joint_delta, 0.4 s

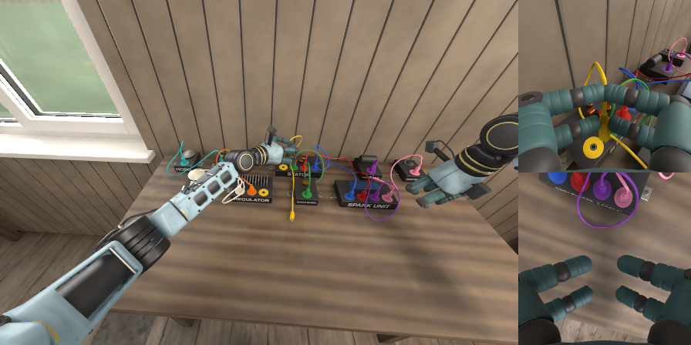R joints 49 67 -31 102 78 -103 95, 484 -377 144, 16 6 -98, 34 -94 0, 22, tips 19 -19 109, 19 19 109, -19 19 109, -19 -20 109. L joints 53 10 -49 63 70 -21 63, 708 -59 133, 68 -71 -20, -72 -69 1, 0, tips 19 4 107, 19 -6 107, -19 -11 106, -19 11 106. Torso joints 642. Base. Camera 137 5 528, 73 6 -68, 8 -100 0

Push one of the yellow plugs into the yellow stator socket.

R500500500500501500500499i500500500m500500500r500501500 L506442524366677530261500t501485486i500521477m500520480r500480480 B500500500
